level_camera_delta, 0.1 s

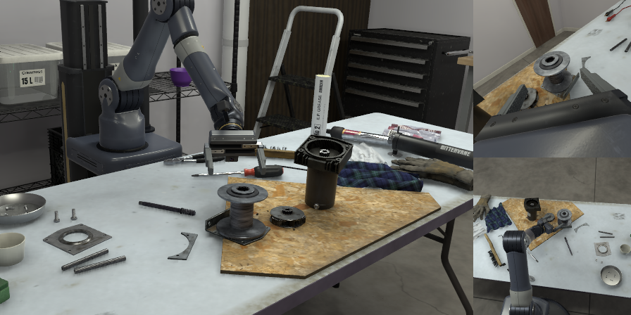R 18 407 1151, 13 35 -93, -99 0 -14, 110. Camera 1266, 1 31 95, 100 -4 0

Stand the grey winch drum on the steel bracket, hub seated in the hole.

R498472515500500500500
